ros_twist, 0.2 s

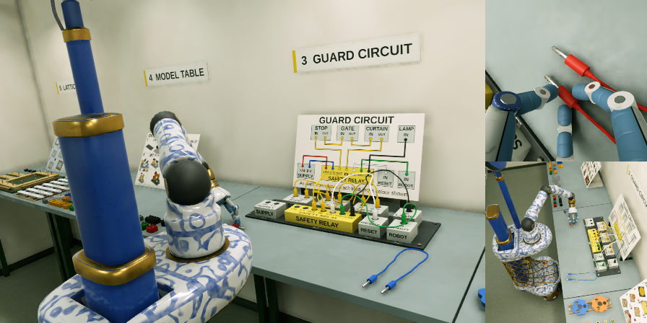R 455 236 757, -3 -61 -79, 3 79 -61, 21, tips 0 -19 146, 16 7 146, -16 7 146. Base. Camera -554 -710 1322, 74 63 -24, 63 -77 -12

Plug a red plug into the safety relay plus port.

twist: {linear: {x: 0.002, y: -0.001, z: -0.004}, angular: {x: 0.02, y: 0.00, z: 0.00}}
gripper: {position: 0.014}
thumb: {thumb_x: 0.000, thumb_y: 0.017, thumb_z: 0.000}
index: {index_x: -0.011, index_y: -0.007, index_z: 0.001}
middle: {middle_x: 0.014, middle_y: -0.007, middle_z: 0.001}
cmd_vel: {linear: {x: 0.000, y: 0.000}, angular: {z: 0.00}}
